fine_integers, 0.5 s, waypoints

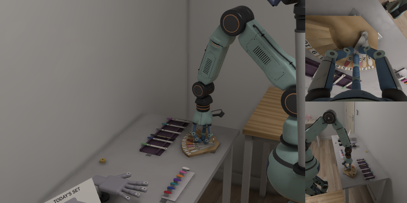R 393 -79 818, -1 1 -100, -19 98 1, 13, tips 0 -15 147, 13 7 147, -11 6 145. Base. Camera -230 1511 1753, 44 -80 -40, -88 -47 -3
39256,-7930,81799,2947,-31189,-123,1259,0,-1503,14672,1282,729,14663,-1138,650,14545,0,0,0

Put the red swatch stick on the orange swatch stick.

40551,-9022,83667,2949,-31180,-124,1513,0,-1573,14705,1280,683,14620,-1425,823,14695,-23,23,-1
